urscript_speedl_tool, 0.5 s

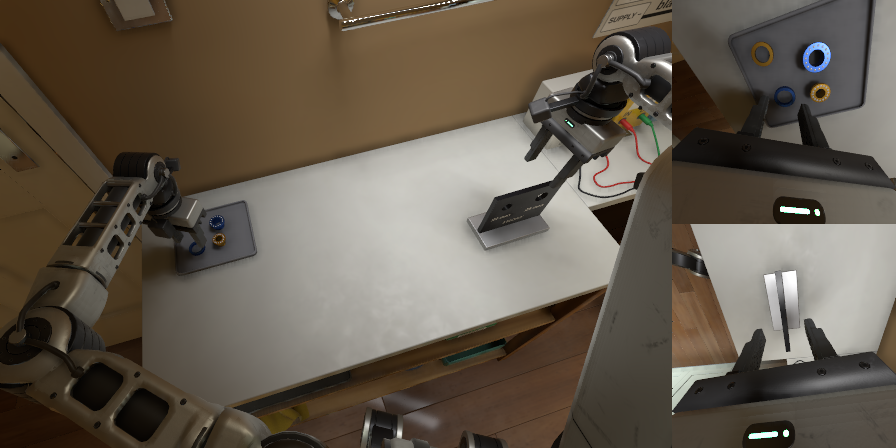R 344 500 430, -8 100 -1, -40 -2 92, 55. L -326 641 386, 0 100 0, 98 1 -22, 42. Base. Camera 690, -3 84 54, 100 4 0

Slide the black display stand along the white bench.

speedl(in_tool([-0.008, 0.002, 0.056, 0.04, 0.02, 0.15]), a=5) # right
rq_move(127) # right
speedl(in_tool([0.000, 0.000, 0.000, 0.00, 0.00, 0.00]), a=5) # left
rq_move(158) # left
set_base([0.000, 0.000, 0.000])
